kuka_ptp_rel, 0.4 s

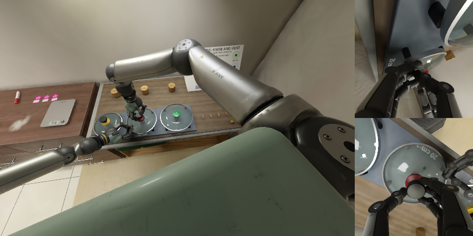R joints 88 -3 -110 64 -71 7 48, 566 42 121, 1 0 -100, -34 94 0, 35, tips 0 -22 144, 23 21 146, 0 31 147, -23 15 145. L joints 68 57 -117 105 4 0 -59, 515 123 79, 41 -70 -58, 89 18 42, 0, tips 0 8 140, 23 7 141, 0 -3 144, -23 6 142. Torso joints 823. Base. Camera 115 -24 736, 47 -20 -86, -38 -92 0

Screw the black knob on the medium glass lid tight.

R: PTP_REL {A1 0.11, A2 0.56, A3 0.60, A4 1.02, A5 -0.40, A6 -0.49, A7 47.16}
R: GRIP(20.9)
L: PTP_REL {A1 0.23, A2 0.09, A3 0.02, A4 0.32, A5 -0.20, A6 -0.18, A7 0.13}
L: SET_thumb({thumb_x 0.0, thumb_y 21.3, thumb_z 10.7})
L: SET_index({index_x 0.0, index_y -10.4, index_z 5.5})
L: SET_middle({middle_x 0.0, middle_y -12.5, middle_z 6.2})
L: SET_ring({ring_x 0.0, ring_y -11.2, ring_z 6.1})
SET_torso({t1 -3.1})
